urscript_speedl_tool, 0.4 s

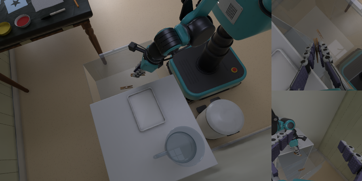R 10 348 576, -43 7 -90, -89 -15 42, 116. L -52 665 344, -44 90 7, 18 1 98, 11. Camera 1568, -8 93 36, 100 9 0

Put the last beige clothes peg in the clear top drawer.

speedl(in_tool([0.000, 0.001, 0.000, 0.00, 0.00, 0.00]), a=5) # right
rq_move(0) # right
speedl(in_tool([-0.060, 0.066, 0.222, -0.09, -0.26, 0.23]), a=5) # left
rq_move(254) # left
